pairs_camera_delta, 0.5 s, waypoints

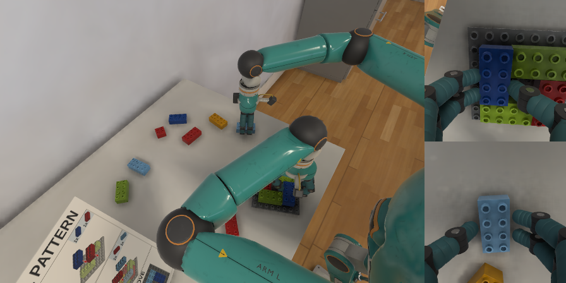R 115 -56 820, 5 64 77, -12 77 -63, 36, tips 0 -27 145, 12 26 147, -12 26 147. L 210 129 657, 10 62 78, -97 -11 21, 25, tips 0 21 144, 12 -22 146, -12 -22 146. Base. Camera 640, -5 -62 -79

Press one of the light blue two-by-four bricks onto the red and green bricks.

R: rotation rx=+0.0 ry=+0.0 rz=+0.1 grip=-25 thumb thumb_x=+0 thumb_y=+28 thumb_z=-11 index index_x=+0 index_y=-23 index_z=-7 middle middle_x=+0 middle_y=-23 middle_z=-7 | L: position x=+0 y=+13 z=+13 rotation rx=+0.3 ry=+0.4 rz=-0.4 grip=-15 thumb thumb_x=+0 thumb_y=-22 thumb_z=-10 index index_x=+0 index_y=+19 index_z=-7 middle middle_x=+0 middle_y=+20 middle_z=-7
